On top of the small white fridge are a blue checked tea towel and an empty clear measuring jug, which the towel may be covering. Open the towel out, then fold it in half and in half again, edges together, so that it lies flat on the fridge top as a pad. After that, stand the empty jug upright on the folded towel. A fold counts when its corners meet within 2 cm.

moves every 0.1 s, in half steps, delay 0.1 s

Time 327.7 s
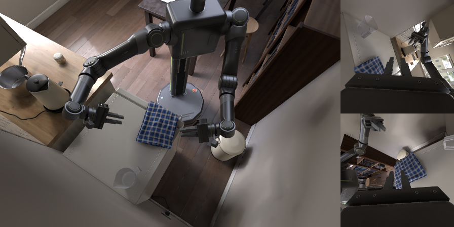C567 R445699329581559504459561432019e407684398 L516702314403524500480419555020e584702386

R501462504e505468493 L501462506e499448496
R501470504e505474493 L501470504e499454496
R501480504e505486493 L501480504e499466496
R503488505 L501488506
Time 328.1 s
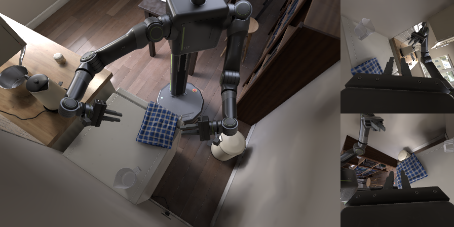C567 R445693329581559504459561432019e407678399 L516696314403524499480419555020e584695386

hold
L503496505
hold
hold
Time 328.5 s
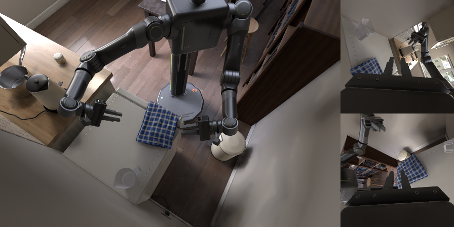C567 R446692329581559504459561432019e407677399 L516695314403524500480419555020e584694386

R501498504498500502504 L505498507498500500503
R504514503495494503500 L516502517491500495500
R508530503491488507509 L530508527483498491505
R514548502484482512500 L543516537476496488500
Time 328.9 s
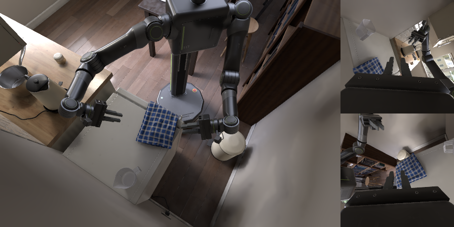C567 R446696329579561505461557428028e408679398 L519697317404527497477424560022e585700389

R516562500479478515505 L550518542472496488506
R516566500479476515500 L554520545470496487500
R516566500479474515505 L554520543470496485500
R516562500479474515500 L552520542470496485500
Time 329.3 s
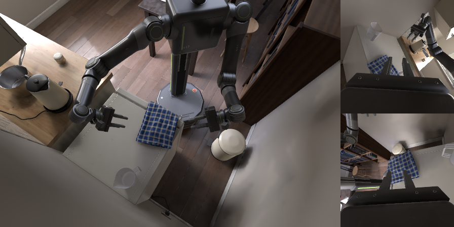C567 R449709328572569509469543415038e411685396 L529701325407534487468440573028e586712396

R516560500479474515505 L550520542470496485505
R518556501482472513500 L552518540470496485500
R518554501482472513505 L552518540470496485503
R518552499482472513500 L552518540470496487500
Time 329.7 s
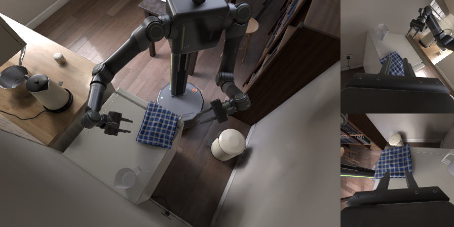C567 R452723327562578512484527405048e416694394 L541705333412541475459463583036e587723406

R518550501482472513505 L552518540468496487503
R520548501482472513500 L554518541470496485500
R518546499482472513505 L550516540472496486500
R518544499484470512500 L541512533476496488500
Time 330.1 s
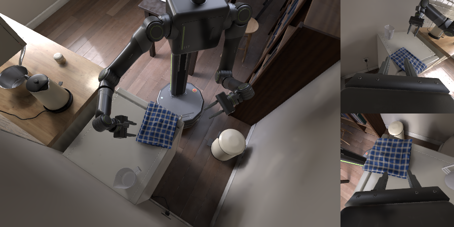C567 R457736327550586513506511401058e423703392 L554710343419543460452491588039e591734420

R520542499484470512505 L531510523483498491500
R521540497484470512500 L514504512492500497500
R521538497486470514505 L503500507498500500500
R522536499486470514500
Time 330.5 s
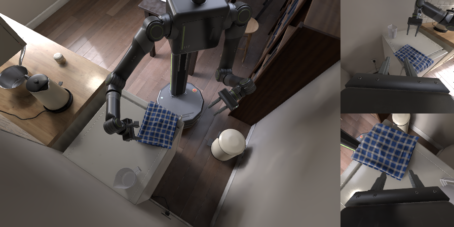C567 R460744326540591513526502404068e428709390 L558712346421543456451500587039e592737424

R522534499486470512505
R522530499486470512500
R523528497486470512505
R525526498488470512500 L502498502
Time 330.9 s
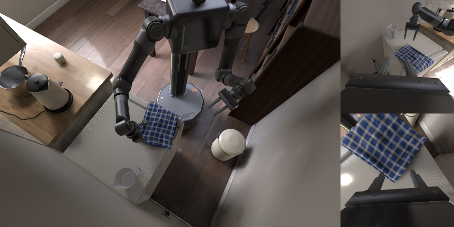C567 R465752325528595511548495413078e435715389 L558712346421543456451500587039e592737424

R525524498488468512505
R525522498488468512500
R527520498488468512505
R527516498490468513500
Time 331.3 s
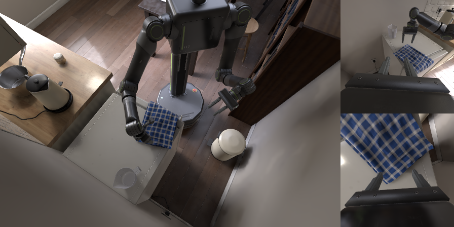C567 R471758324517598507569494428088e444721389 L558712346421543456451500587039e592737424

R527514498490470515505
R529512496490470515500
R529510498492470513500
R522506499492474511500
